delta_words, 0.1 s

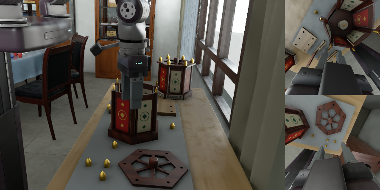R -19 237 648, 1 100 0, 37 0 -93, 58. L -19 244 1004, -1 100 -1, -89 -2 -46, 30. Base. Camera 471, 1 32 95, 100 -4 0

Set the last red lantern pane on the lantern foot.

R right 0 tipaway 0 L right 6 down 6 away 42 tipaway 1 cw 10 B500500500
